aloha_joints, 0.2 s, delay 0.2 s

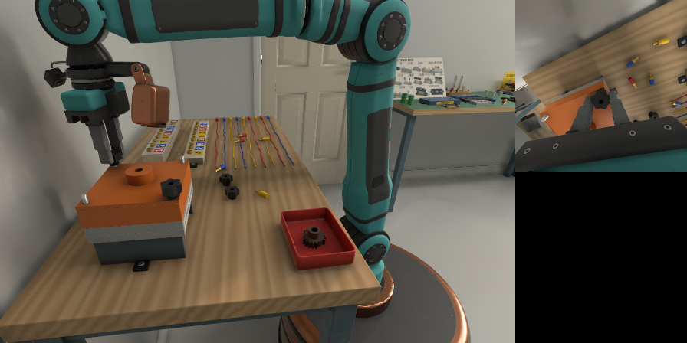R joints -28 3 89 0 88 -156, 617 296 148, 0 0 -100, 7 -100 0, 29. Camera 273 731 349, 14 -88 -45, -99 -15 -1
[-0.490, 0.054, 1.557, -0.001, 1.529, -2.725, 0.27]

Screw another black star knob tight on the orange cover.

[-0.488, 0.056, 1.556, 0.000, 1.529, -1.676, 0.00]
